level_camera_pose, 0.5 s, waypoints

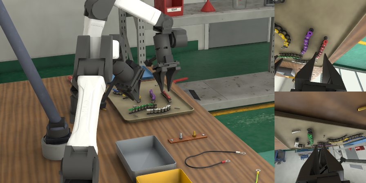R -30 577 1495, 48 70 53, -74 1 67, 18. L 83 583 1603, 13 91 -39, 94 1 33, 24. Camera 1422, -1 35 94, 100 3 0
R493644624548570553426501567018 L521646651513591461594501533024

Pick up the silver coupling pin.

R492645623548571551426502567018 L520646650511591461594502533024
